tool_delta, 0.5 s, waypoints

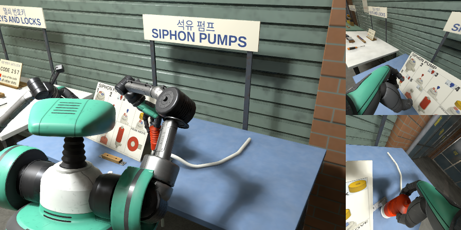R -93 624 1152, 0 100 0, 99 0 -16, 42, tips 11 17 124, 25 73 126, 7 75 125, -10 43 56, -22 42 51. L -408 525 1228, 63 71 32, 45 0 -89, 34, tips 15 -13 125, 15 -81 126, 6 -43 74, -10 -40 66, -21 -39 59. Base. Camera 786, -2 44 90, 100 4 0

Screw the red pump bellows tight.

R498499500500500501513t501492500i500511500m500508500r500498502l501500500 L500500499500500500501t500500500i500500500m500500500r500500499l501500500 B500500500
